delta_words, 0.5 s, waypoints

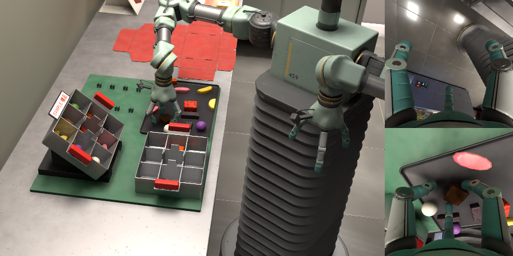R -52 1222 1718, 0 100 0, 80 0 60, 57, tips 0 -36 147, 32 18 147, -31 18 147. L 378 948 1219, 0 100 0, -76 0 65, 142, tips 0 82 147, 71 -41 147, -71 -41 147. Base. Camera 1259, 3 59 81, 100 -4 0

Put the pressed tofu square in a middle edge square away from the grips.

R down 1 close 6t500498499i495497500m504498500 L right 0 tipaway 0 B500500500
